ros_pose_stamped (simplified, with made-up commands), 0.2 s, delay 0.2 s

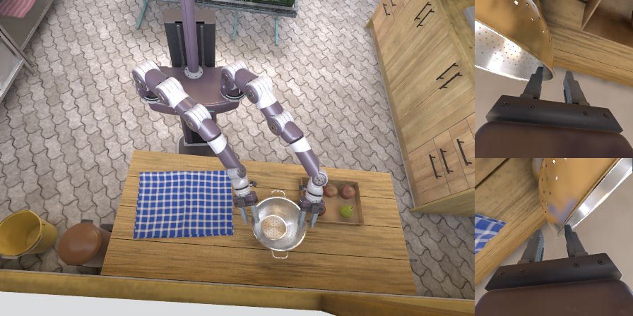R 662 227 125, 82 26 -51, 10 82 56, 42. L 697 463 130, 69 -16 -70, 13 99 -10, 42. Camera 868 51 1208, -42 12 -90, 9 99 9
right_pose: {position: {x: 0.6620, y: 0.2274, z: 0.1253}, orientation: {x: 0.178, y: 0.852, z: 0.242, w: 0.429}}
right_gripper: {position: 0.0424}
left_pose: {position: {x: 0.6972, y: 0.4630, z: 0.1298}, orientation: {x: 0.041, y: 0.922, z: -0.070, w: 0.379}}
left_gripper: {position: 0.0418}

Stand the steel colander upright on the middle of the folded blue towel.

right_pose: {position: {x: 0.6687, y: 0.2317, z: 0.1182}, orientation: {x: 0.175, y: 0.851, z: 0.243, w: 0.431}}
left_pose: {position: {x: 0.7021, y: 0.4617, z: 0.1199}, orientation: {x: 0.038, y: 0.922, z: -0.066, w: 0.380}}
